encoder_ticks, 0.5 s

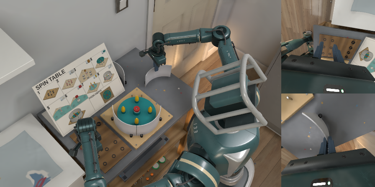R joints 107 52 -115 87 -79 79 -29, 509 -324 89, 0 0 -100, 87 -49 -1, 3. L joints 104 59 -94 102 99 -96 -63, 453 293 167, 0 0 -100, 96 -29 0, 31. Torso joints 344. Base. Camera 12 646 1282, 31 -52 -80, -84 -54 2
3266,2642,736,3042,1154,2948,1715,3,3232,2716,974,3210,3169,955,1328,31,344,0,0,2048

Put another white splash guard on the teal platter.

3302,2523,768,3000,1208,2996,1731,0,3233,2715,974,3209,3170,955,1328,31,343,0,0,2048
